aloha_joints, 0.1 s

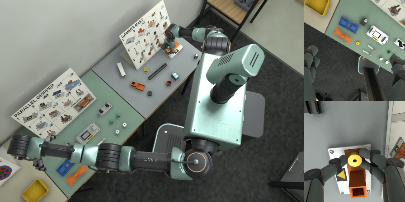R joints -14 47 64 54 -59 11, 286 -593 35, 0 -1 -100, 84 -54 0, 19, tips 0 -20 145, 12 17 146, -12 17 146. L joints 71 8 33 2 -105 83, 694 317 408, 0 0 -100, 0 -100 0, 126, tips 0 75 145, 12 -74 147, -12 -74 147. Torso joints 937. Base. Camera 241 320 1434, 5 -33 -94, -97 -23 3
[1.247, 0.134, 0.575, 0.043, -1.825, 1.454, 1.00, 0.000, 0.075, 0.145, 0.012, -0.074, 0.147, -0.012, -0.074, 0.147, -0.238, 0.812, 1.117, 0.950, -1.036, 0.194, 0.15, 0.000, -0.020, 0.145, 0.012, 0.017, 0.146, -0.012, 0.017, 0.146, 0.937, 0.000, 0.000, 0.000]

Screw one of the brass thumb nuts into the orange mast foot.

[1.246, 0.134, 0.577, 0.043, -1.826, 1.454, 1.00, 0.000, 0.075, 0.145, 0.012, -0.074, 0.147, -0.012, -0.074, 0.147, -0.237, 0.812, 1.112, 0.954, -1.034, -0.277, 0.15, 0.000, -0.019, 0.144, 0.012, 0.016, 0.146, -0.012, 0.016, 0.146, 0.937, 0.000, 0.000, 0.000]
